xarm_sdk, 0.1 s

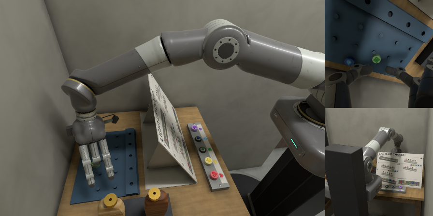R 813 80 888, 3 16 -99, -54 83 11, 31, tips 0 -28 158, 30 124 157, 0 26 160, -30 124 157. Base. Camera 559 452 1451, 2 -77 -64, -100 -6 4
arm.set_servo_cartesian([813.5, 79.6, 888.2, 173.5, 6.4, -147.7])
arm.set_gripper_position(172)
arm.move_thumb(0.0, -28.3, 158.0)
arm.move_index(30.3, 124.4, 157.4)
arm.move_middle(0.0, 25.8, 160.0)
arm.move_ring(-30.3, 124.2, 157.0)
base.move(0.0, 0.0, 0.0)

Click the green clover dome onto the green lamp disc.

arm.set_servo_cartesian([815.7, 79.3, 876.0, 173.7, 6.9, -147.7])
arm.set_gripper_position(169)
arm.move_thumb(0.0, -28.1, 157.2)
arm.move_index(30.3, 124.3, 157.5)
arm.move_middle(0.0, 26.0, 160.1)
arm.move_ring(-30.3, 124.1, 157.0)
base.move(-0.2, 0.0, 0.0)
